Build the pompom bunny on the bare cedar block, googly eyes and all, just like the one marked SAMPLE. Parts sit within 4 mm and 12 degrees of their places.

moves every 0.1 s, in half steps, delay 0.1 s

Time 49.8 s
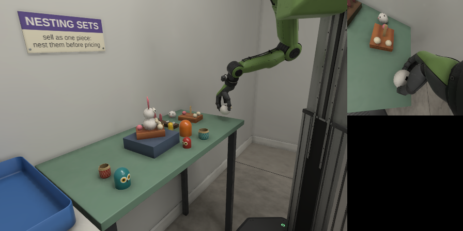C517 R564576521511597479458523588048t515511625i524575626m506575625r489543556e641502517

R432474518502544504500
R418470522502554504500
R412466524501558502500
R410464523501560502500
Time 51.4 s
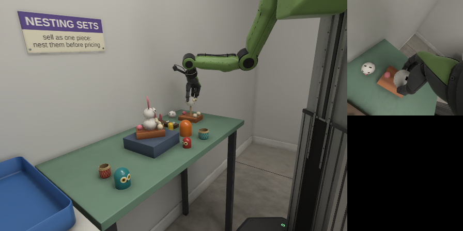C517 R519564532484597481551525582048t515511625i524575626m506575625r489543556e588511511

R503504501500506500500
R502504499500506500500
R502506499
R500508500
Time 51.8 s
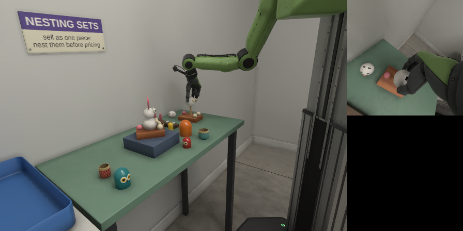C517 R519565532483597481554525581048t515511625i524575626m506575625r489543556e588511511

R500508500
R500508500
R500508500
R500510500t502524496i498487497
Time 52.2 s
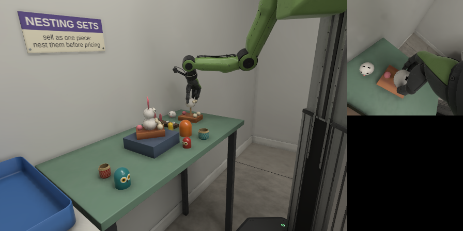C517 R519567532483597481554525581048t515511625i524575626m506575625r489543556e588511510

R500510500500502500500
R500510500
R500510500500500500500
R500510500
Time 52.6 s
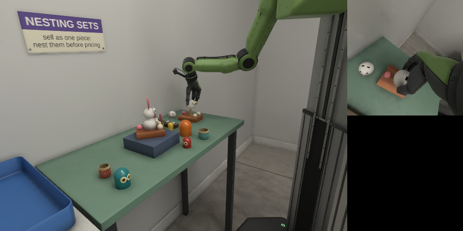C517 R519569532483597481554526580048t516511625i524574625m506575625r489543556e587511510

R500510500
R500510500500500500500
R500510500
R500510500500500500500
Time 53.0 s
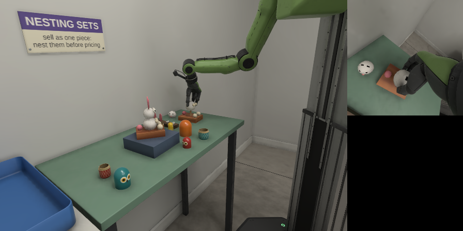C517 R519571532483596480554526580048t516511625i524574625m506575625r489543556e587511509

R500510500
R500510500500500500500
R500510500
R500510500500500500500
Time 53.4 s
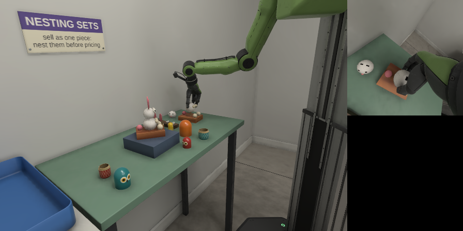C517 R520573532483596480554527580048t516511625i524574625m506575625r489543556e587511509

R499510498
R499510498500500500500
R500510500
R500510500500500500500
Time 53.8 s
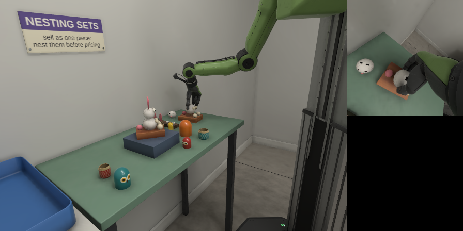C517 R519576532483596479554527580048t516511625i524574625m506575625r489543556e587511509

R500510500
R500510500
R500510500500500500500
R500510500
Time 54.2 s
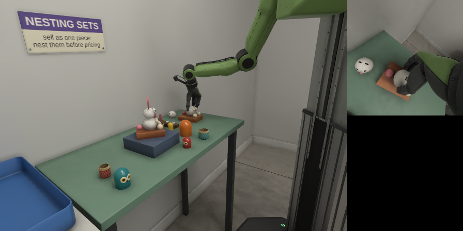C517 R520578532482596479554527579048t516511625i524574625m506575625r489543556e586512508

R500510500
R500508500500500500500
hold
hold
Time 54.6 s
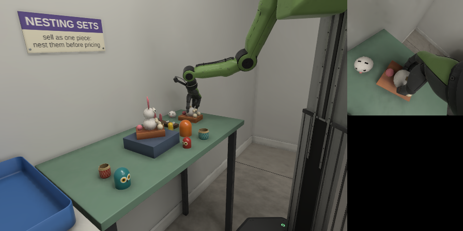C517 R519580532482596478554528579048t516511625i524574625m506574625r489543556e586512508

Rt500518498i499491498m500492498
Rt500506500i500497500m500497500
Rt500499500i500501500m500501500
Rt500498500i500502500m500502500
Rt500497500i500503500m500503500
Rt500497500i500504500m500504500
Rt500495500i500510500m500510500r500498504
Rt500498500r501497506
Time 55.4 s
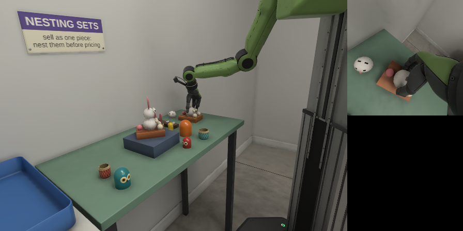C517 R519580532482596478554528579058t516506625i524579625m506579626r489543556e586512508

Rt500501500r501498507
Rr500500506
R500498500r500500504
R499488498t499501500
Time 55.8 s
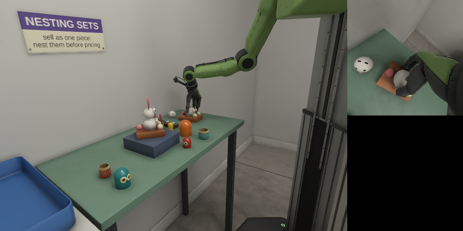C517 R519580532482596478554528579065t516506625i524586625m506586625r490540565e586512508

R500476500502500499500
R503460507504498498500
R508450518506494498500t500501500
R520464548512486497500
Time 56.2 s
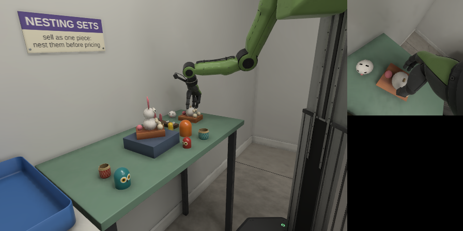C517 R520573534483597480553526581065t515506625i524586625m506586625r490540566e587511509

R534486579516478496500
R540502594517474495500
R541506598517472495500
R541506598517470493500
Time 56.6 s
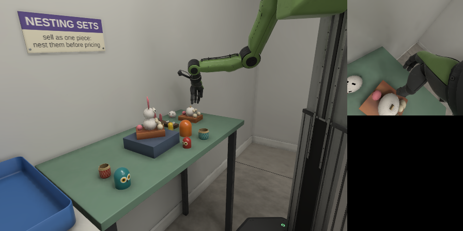C517 R527571551489599489539515591064t515507625i524586625m506586625r490540566e594509518

R541506596517470493500
R542506595517470493500
R542506593516470491500
R535504583514474492500
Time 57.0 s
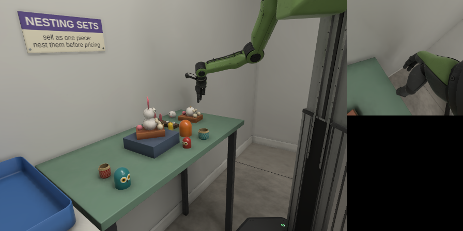C517 R536573572496600500518501598064t515507625i524586625m506586625r490540566e602503528

R531502567510478493500
R522500547508484494500
R514498529506490498500
R506496515
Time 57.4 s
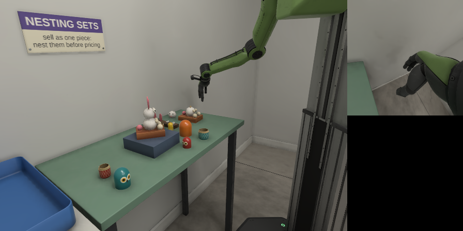C517 R542573585501600506503494600064t515507625i524586625m506586625r490540566e607499534

hold
hold
hold
B500500504
B500500516
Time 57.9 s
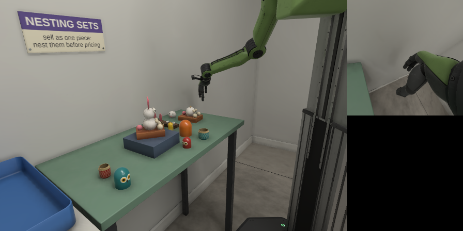C517 R543573587501600507502493600064t515507625i524586625m506586625r490540566e607498535

B500500533
R497500497 B500500548
B500500559
R497500497499498498500 B500500566
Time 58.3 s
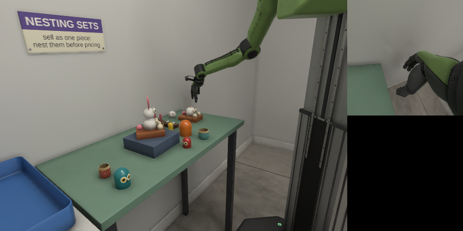C517 R526573577500600507491493599064t515507625i524586625m506586625r490540566e599498533

B500500567
R500498500500500500500 B500500564
B500500557
B500500545
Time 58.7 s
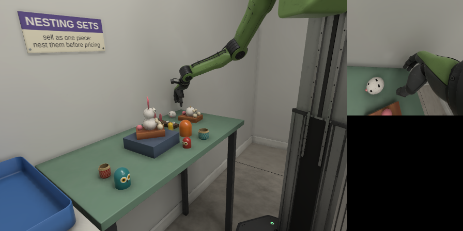C517 R500573555499600507471493595064t515507625i524586625m506586625r490540566e580498526

R502500500 B500500529
B500500513
R504500504
hold
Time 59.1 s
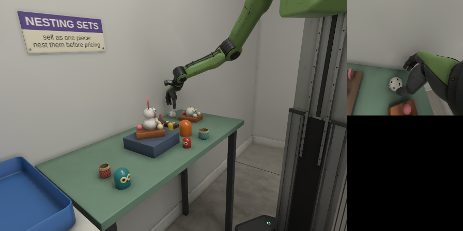C517 R491573545498600507463493593064t515507625i524586625m506586625r490540566e571498522

hold
hold
hold
R500510498498500500500t500501500i500499500m500499500
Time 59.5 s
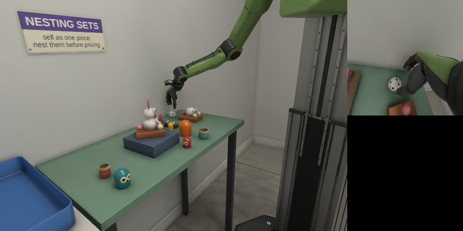C517 R492573546498600507464493593064t515507625i524586625m506586625r490540566e571498522

R500522498496500498500t500506500i500496500m500497500r500500499
R498536498494500498500t500502500i500499500m500499500r500500501
R496546500492500498500t500507500i500496500m500496499r500500499
R500544500494500498500t500499500i500501500m500500499r500500501
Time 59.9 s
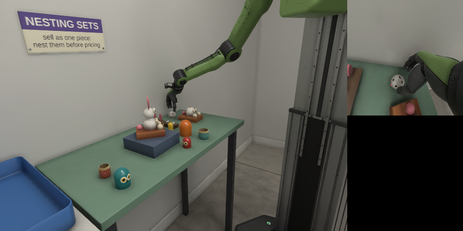C517 R492579546499600504464496593059t515510625i524584625m506585625r490540566e570500519

R500536500494500500500m500501500
R500524500496500500500m500502501
R502516500
hold
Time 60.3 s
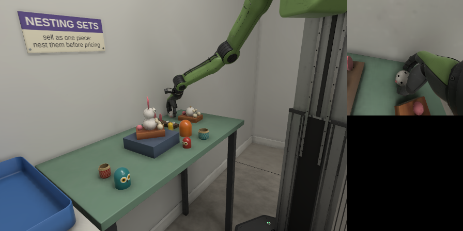C517 R492587545500600500463500593060t515510625i524585625m506585625r490540566e566502515

R500502500500500500500
hold
hold
Rt500504500i500496500m500496500
Rt500505500i500495500m500495500
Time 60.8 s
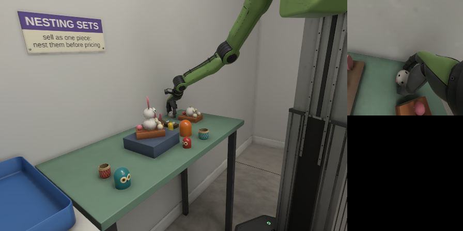C517 R492587545500600499463501593060t515510625i524585625m506585626r490540566e565502514

Ri500495500m500495500
Rt500504500i500495500m500494500
Rt500504500i500495500m500494500
Rt500504500i500495500m500494500
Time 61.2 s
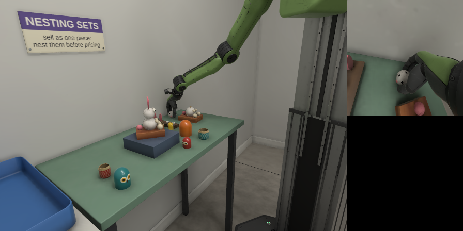C517 R492587545500600499463501593047t515515625i524578625m506578626r490540566e565502514

Rt500504500i500495500m500494500
Rt500499500i500495500m500499500
Rt500501499i500499500m500498499
Rt500510498i499498499m500495498r500500499
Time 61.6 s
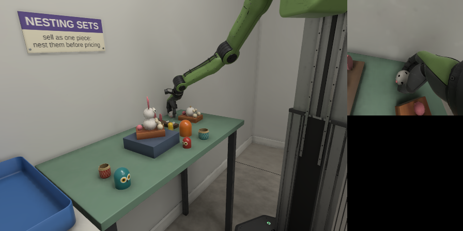C517 R492587545500600499463501593043t515515625i524573626m506574626r490540566e565502514

Rt501518497i499495499m500492498r500500497
Rt502522496i499491498m500490497
R500498500r500500497
R500488500502500500500i499490498m500488496r500500497
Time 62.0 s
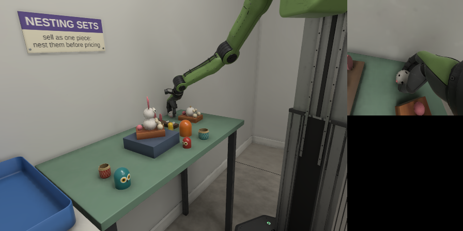C517 R492587545500600499463501593040t515518624i524573625m506574625r490540564e565502514

R502474498504500502500t501520496r500500497
R506458498506494504500r500500497
R514448496508484504500
R530448492510464508500m499489497r500501497
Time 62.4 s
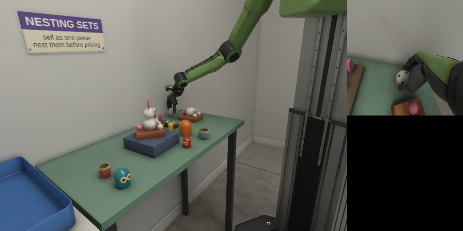C517 R492580545498600503460496592040t515518624i524573625m507573625r490540560e569501518

R542452485508442508500
R550458477504432506500
R552462469502428500500r500501498
R549466467502428494500
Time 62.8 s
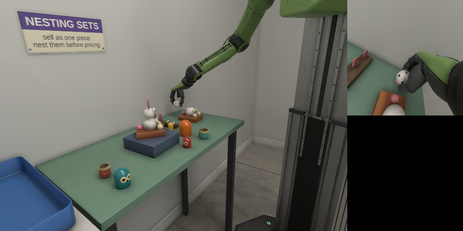C517 R501569542491599507426489567040t515518624i524573625m506573625r490541557e585489535

R547468467500430490500
R546470469498434484500r500501499
R546474469500436480500
R542480473500444478500
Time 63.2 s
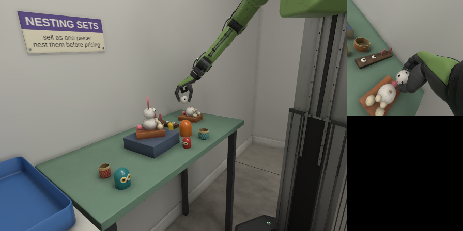C517 R511563535498600504402497521040t515518624i524573625m506573625r490542556e586466549

R534488477498454478500
R522504486494470490500
R512518498492486504500
R506520502494496508500
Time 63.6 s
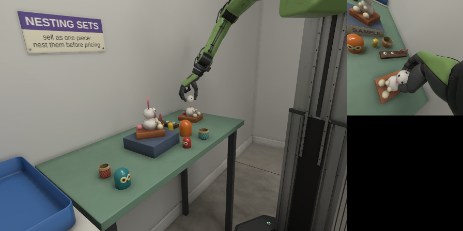C517 R518562530507600503401507492040t515518624i524573625m506573625r490543555e577452552

R506516502496498508500
hold
hold
hold
